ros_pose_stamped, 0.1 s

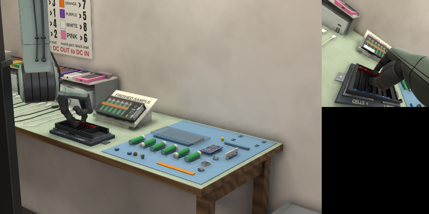R 6 408 42, 14 18 -97, 62 75 23, 3, tips 20 40 149, 21 71 150, 8 53 88, -13 48 80. Camera 739 -1201 596, -25 93 -28, 96 26 0
pose: {position: {x: 0.0063, y: 0.4080, z: 0.0417}, orientation: {x: 0.334, y: 0.936, z: 0.110, w: 0.038}}
gripper: {position: 0.0028}
thumb: {thumb_x: 0.0197, thumb_y: 0.0400, thumb_z: 0.1488}
index: {index_x: 0.0213, index_y: 0.0712, index_z: 0.1499}
middle: {middle_x: 0.0083, middle_y: 0.0526, middle_z: 0.0884}
ring: {ring_x: -0.0134, ring_y: 0.0485, ring_z: 0.0796}

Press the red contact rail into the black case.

pose: {position: {x: 0.0071, y: 0.4080, z: 0.0386}, orientation: {x: 0.333, y: 0.936, z: 0.102, w: 0.037}}
gripper: {position: 0.0055}
thumb: {thumb_x: 0.0198, thumb_y: 0.0391, thumb_z: 0.1490}
index: {index_x: 0.0204, index_y: 0.0752, index_z: 0.1510}
middle: {middle_x: 0.0082, middle_y: 0.0525, middle_z: 0.0899}
ring: {ring_x: -0.0134, ring_y: 0.0485, ring_z: 0.0799}
